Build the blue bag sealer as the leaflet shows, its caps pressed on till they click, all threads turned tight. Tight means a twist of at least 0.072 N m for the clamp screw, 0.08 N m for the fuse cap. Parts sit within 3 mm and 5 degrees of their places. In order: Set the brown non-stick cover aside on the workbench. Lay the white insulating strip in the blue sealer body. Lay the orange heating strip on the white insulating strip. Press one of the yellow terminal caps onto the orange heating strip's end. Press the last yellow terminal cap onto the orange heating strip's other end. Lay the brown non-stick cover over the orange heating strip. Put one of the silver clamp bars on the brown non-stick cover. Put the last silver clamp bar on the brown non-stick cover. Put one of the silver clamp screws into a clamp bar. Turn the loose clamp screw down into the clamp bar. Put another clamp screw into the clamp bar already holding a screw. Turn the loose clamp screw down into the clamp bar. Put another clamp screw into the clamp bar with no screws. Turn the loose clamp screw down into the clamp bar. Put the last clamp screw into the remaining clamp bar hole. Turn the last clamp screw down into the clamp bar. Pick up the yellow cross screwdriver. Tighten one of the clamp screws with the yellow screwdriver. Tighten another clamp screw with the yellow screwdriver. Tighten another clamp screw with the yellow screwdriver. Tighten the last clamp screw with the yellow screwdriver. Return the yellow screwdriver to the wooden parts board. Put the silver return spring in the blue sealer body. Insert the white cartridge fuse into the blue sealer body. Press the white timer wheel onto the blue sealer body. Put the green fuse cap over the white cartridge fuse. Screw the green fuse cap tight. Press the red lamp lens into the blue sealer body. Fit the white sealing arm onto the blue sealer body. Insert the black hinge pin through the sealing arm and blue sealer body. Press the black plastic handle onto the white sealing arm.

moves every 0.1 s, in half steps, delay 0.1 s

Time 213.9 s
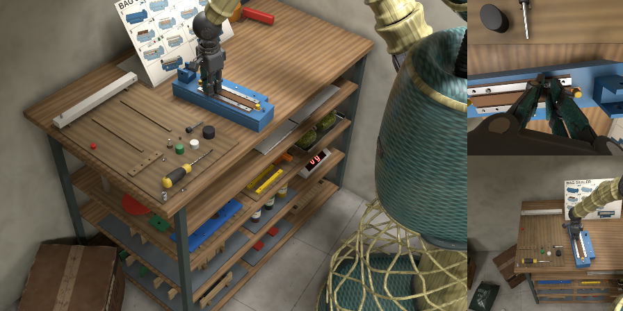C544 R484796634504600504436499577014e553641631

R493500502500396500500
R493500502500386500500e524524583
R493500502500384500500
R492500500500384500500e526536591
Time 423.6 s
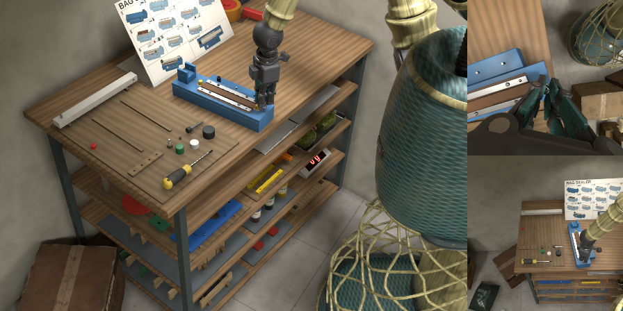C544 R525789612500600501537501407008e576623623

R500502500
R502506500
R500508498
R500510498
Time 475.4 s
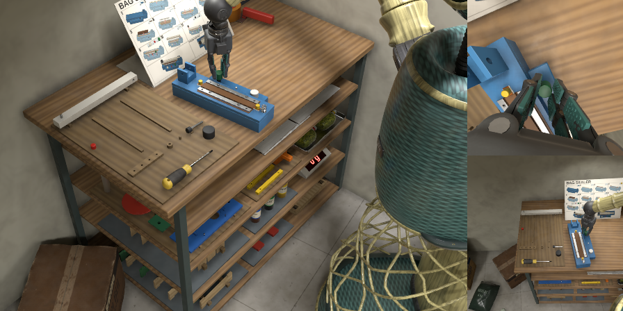C544 R488795657499600501597500525023e579663687

R499500498500524500504
R499500498500550500500e489480477
R500500498500572500500
R499500498500592500500
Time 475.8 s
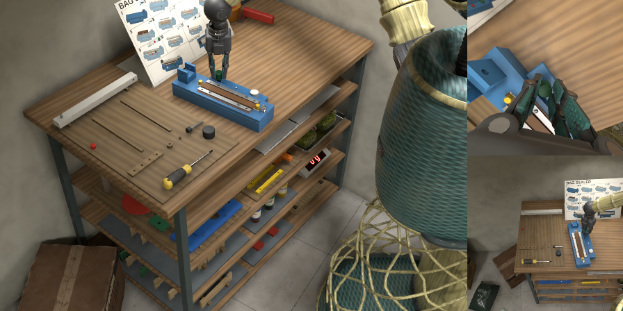C544 R488795657499600501600501499022e578661684

R499500498500606500500e469452434
R499500498500612500500
R498500500500614500500
R498500500500614500500e461458418
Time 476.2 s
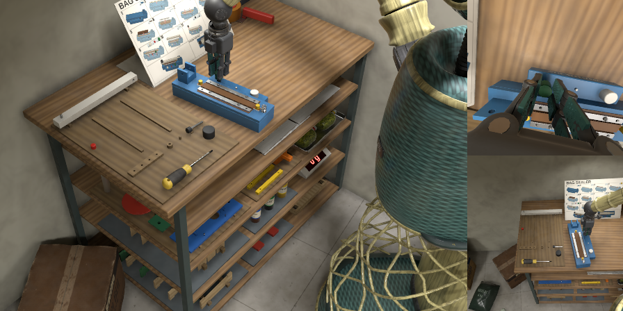C544 R488795656499600500571501429022e572652672

R498500500502614499500
R498500500502612499500
R498500500500612500500e461474418
R498500500500614500500
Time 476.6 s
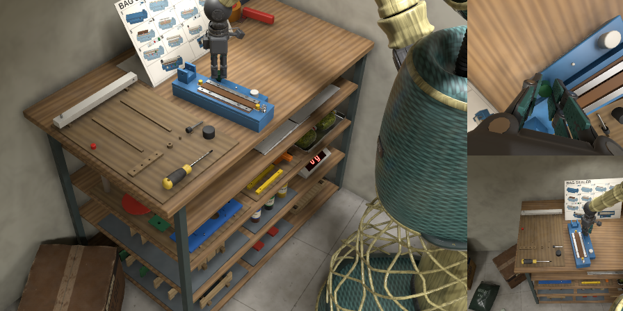C544 R488795656500600500495500400022e564643654

R498500500500614500500
R498500500502612500500e462488420
R498500500502612499500
R498500501500612500500
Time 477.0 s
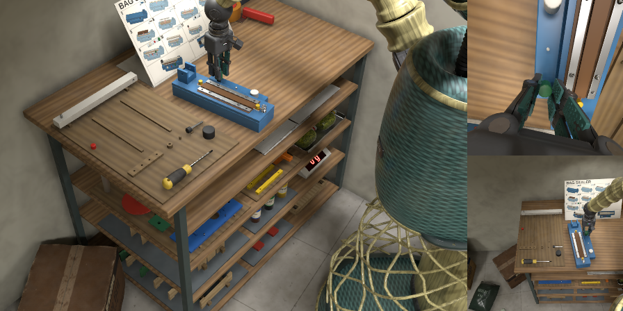C544 R488795656499600500422500437022e557640637

R498500501500614500500
R500500502500614500500
R500500502500612498500
R500500502500612498500
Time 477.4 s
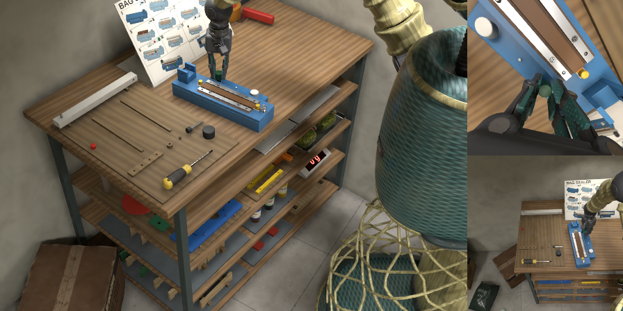C544 R488796656499600500401499516022e549639621

R500500500502612499500
R500500500502614499500e458524413
R500500500500610498500
R500500502500600500500
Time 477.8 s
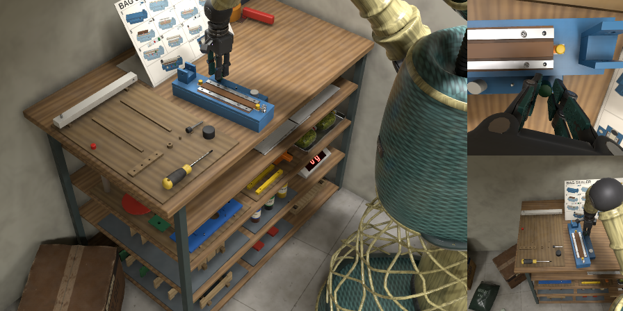C544 R488796655500600500445500584022e541643603

R500500502500584500500
R500500500500560500500
R500500500502536499500
R500500502500516498500
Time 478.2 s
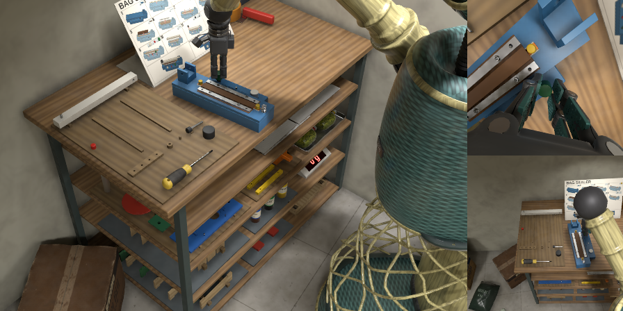C544 R489796655500600500497500600022e535648590

R500500500500504500500
hold
hold
R500500500500500500510
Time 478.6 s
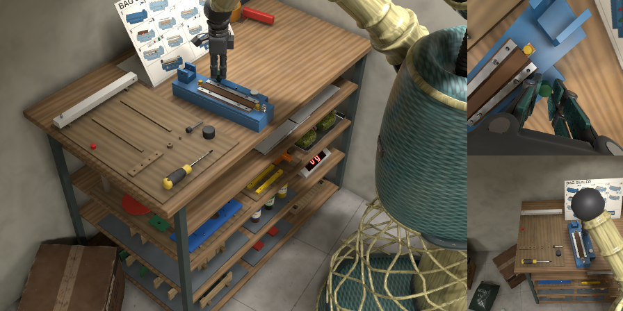C544 R489796655500600500502500600022e534649588

R500500500500500500509
R500500500
hold
R500500500500492500500
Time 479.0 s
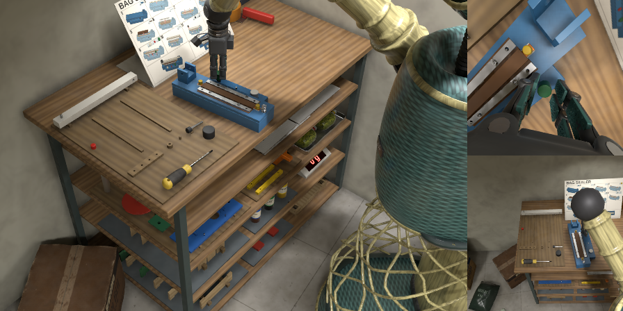C544 R488796656500600500502500600031e534649588

R500500500500482500500
R500500500502464500500
R500498498502440500500
R502498499500418500500
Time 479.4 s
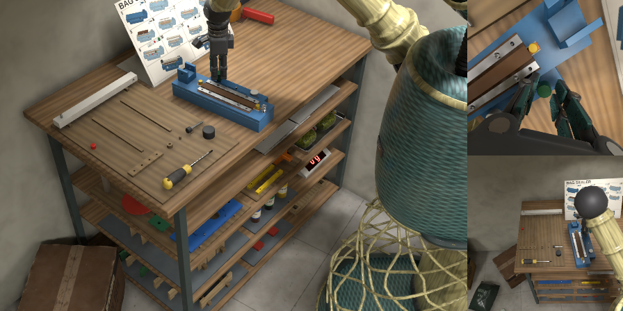C544 R488796656500600501482499598031e535648591

R500498500500400500500
R502500500500392500500
R500500500500388500500
R500498498500388500500
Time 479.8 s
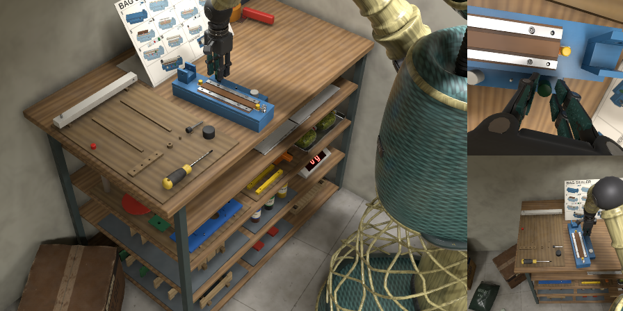C544 R488796656500600501420499560031e542642605

R500498500500388500500
R500500500500388500500
R500500500500388500500e538496580
R500498500502390500500
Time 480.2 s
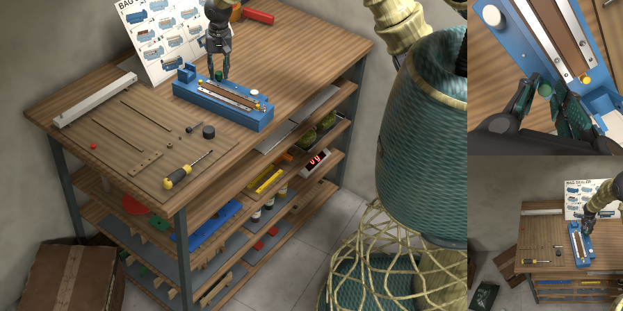C544 R488796656499600500405500470031e552639627

R500498498502390500500e536504579
R500498498500388498500
R500500500500388498500
R500502500500390500500
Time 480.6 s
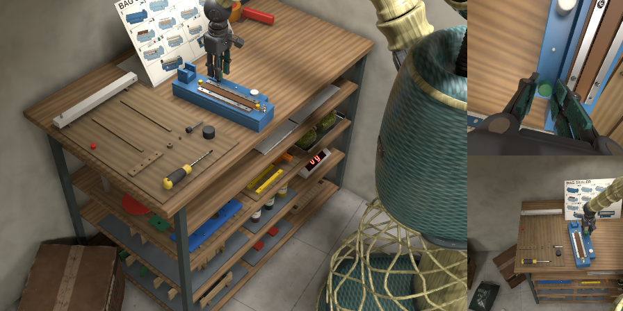C544 R488796656500600501449501414031e557640640

R500500498500390500500
R500498498500388500500
R500498500500388500500e542532585
R500500500500388500500
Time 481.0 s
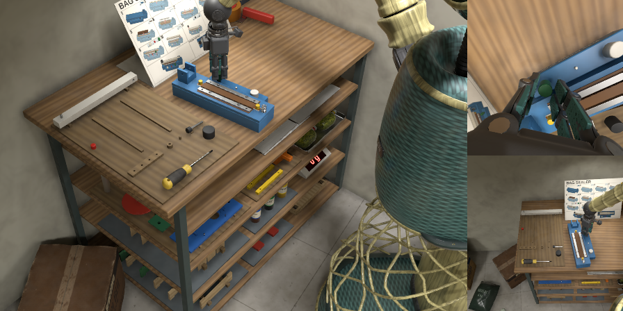C544 R488795656500600501530501405031e565644656

R500500500500388500500
R500498498500390500500e536546579
R500498498500390500500
R500500500500396500500
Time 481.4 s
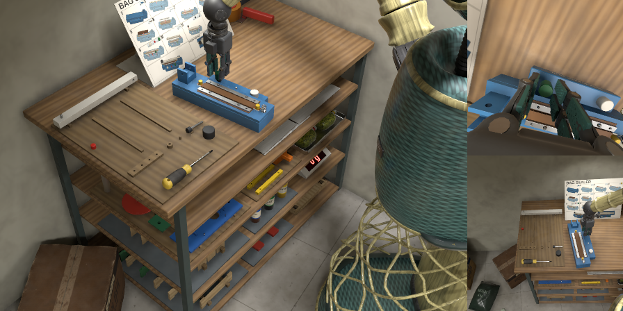C544 R488795656500600501590501457031e573653674

R500502500500408500500
R500500498502428500500e521536540
R501498496502452500500
R500498498500474500500
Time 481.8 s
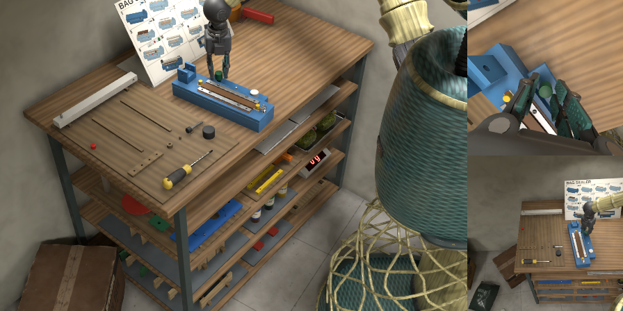C544 R488795657499600502598500521031e579664687

hold
R500500498500498500500
hold
hold
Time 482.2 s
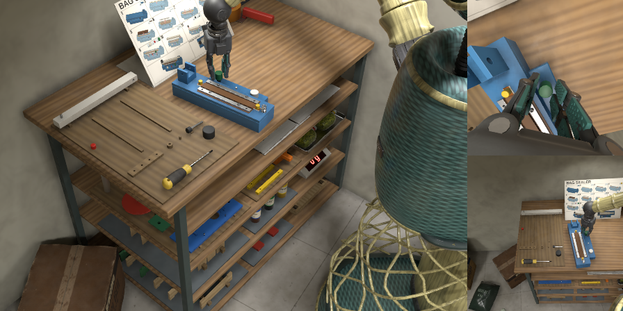C544 R488795657499600502597500526031e579664687

hold
R500500500500500500486
hold
hold
hold
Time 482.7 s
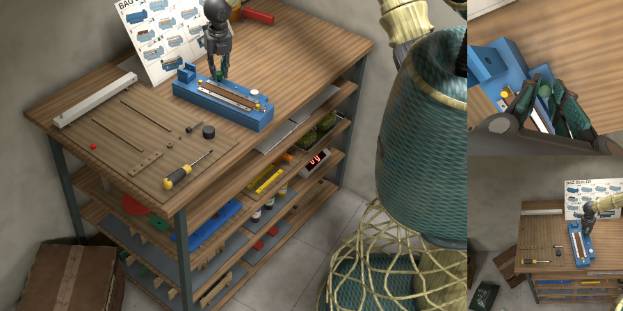C544 R488795657500600502597500526023e579664687

R500498498500502500500
R500498498500512502493
R500498498500526502504
R499498498500548500500
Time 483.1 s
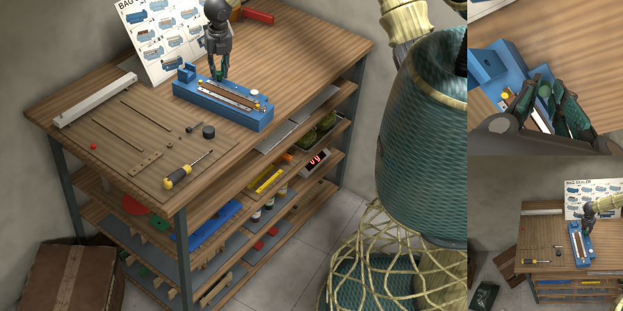C544 R488795657499600501599500516023e578663686

R499498498500572500500
R499498498500592500500e475458450
R499498498500606500500
R499498498500612500500
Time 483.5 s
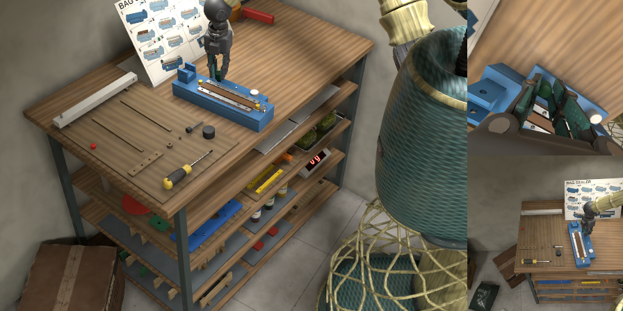C544 R488795657500600501593501464023e575657679

R498498500500612500500e466454423
R498498500500612500500
R498498500500612500500
R498498500502614500500e460466414
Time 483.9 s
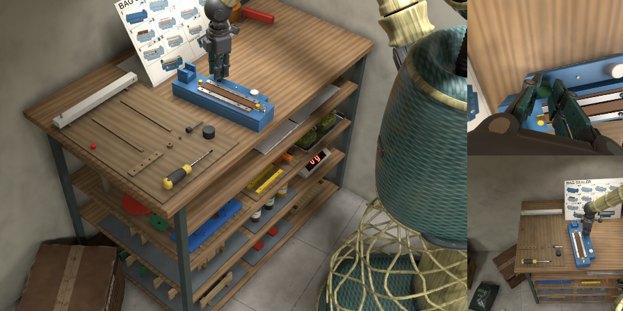C544 R488796656499600500536500407023e568647664

R496498499502614499500
R498498500500612500500
R498498500502612500500
R498498501502612500500
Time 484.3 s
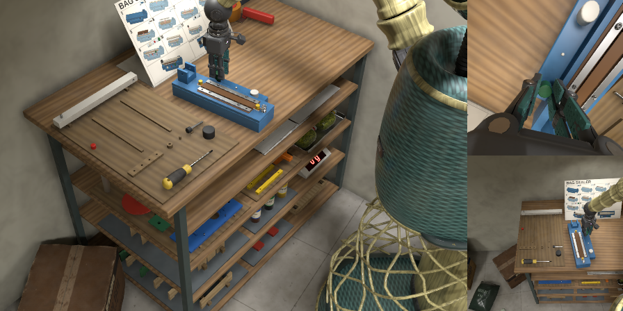C544 R489796656500600500455500411023e561642647

R498498501502612500500
R498498501502614500500
R498498501502614500500e464500421
R498498501500612500500
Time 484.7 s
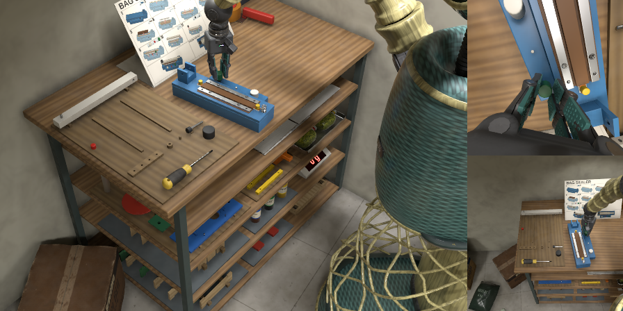C544 R488796655500600500403500474023e552639629

R500498502500612500500
R500500502502612500500
R500500502502614499500
R500500502500614498500
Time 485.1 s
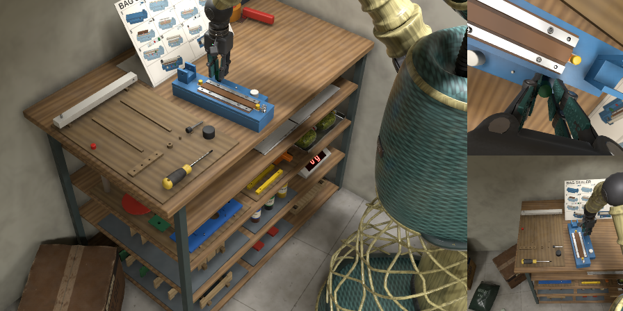C544 R488796655499600500416499554023e546641613

R500500502500610498500
R500498500502600500500
R500498500502584500500
R500498500500560498500
